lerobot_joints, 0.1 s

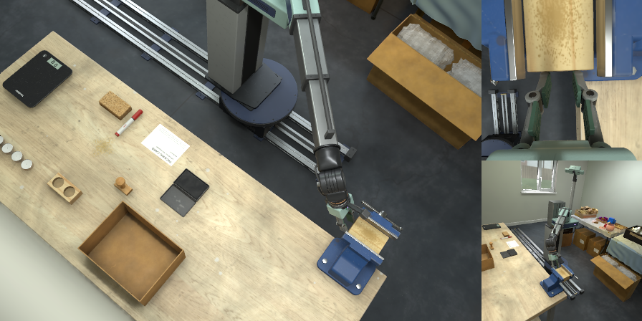R joints 45 88 210 210 23 -68 -52, 784 -619 964, 50 1 -87, 3 -100 0, 30. Torso joints 708. Camera 725 -1216 2418, -22 34 -91, 77 64 5
{"j1.pos": 45.1, "j2.pos": 87.6, "j3.pos": 209.8, "j4.pos": 209.8, "j5.pos": 23.1, "j6.pos": -67.6, "j7.pos": -51.8, "grip.pos": 32, "t1.pos": 707.9}

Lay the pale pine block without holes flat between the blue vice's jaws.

{"j1.pos": 44.8, "j2.pos": 87.6, "j3.pos": 211.7, "j4.pos": 211.7, "j5.pos": 23.1, "j6.pos": -67.5, "j7.pos": -51.6, "grip.pos": 32, "t1.pos": 707.9}
